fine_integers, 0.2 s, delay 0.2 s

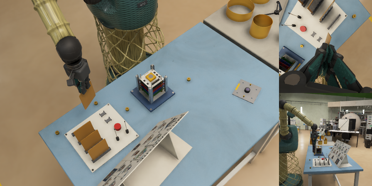R 586 -492 1120, 0 -1 -100, -83 -56 1, 2. Base. Camera 1339 -562 2056, -53 22 -82, 49 87 -8
58609,-49223,111990,27620,-14678,28,160,0,0,0

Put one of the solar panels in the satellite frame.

60442,-38364,114752,30513,-7368,-33,0,-12,0,1
